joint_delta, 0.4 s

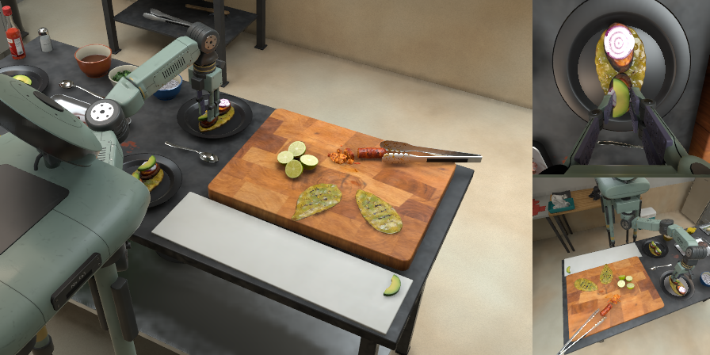R joints -40 104 81 56 83 105 -14, 857 120 55, 0 0 -100, -7 -100 0, 28. Torso joints 533. Base. Camera -512 -810 1228, 67 36 -66, 48 -88 1

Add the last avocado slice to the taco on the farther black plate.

R519548478489472544471500
